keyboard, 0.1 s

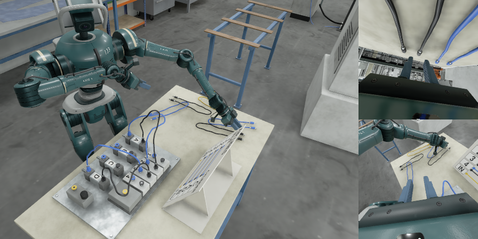R -113 705 1031, 63 62 47, 60 0 -80, 29. L 400 997 1079, 71 65 -27, 36 0 93, 28. Base. Camera 1038, 4 66 75, 100 -6 0

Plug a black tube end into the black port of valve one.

L> d2 f6 s1
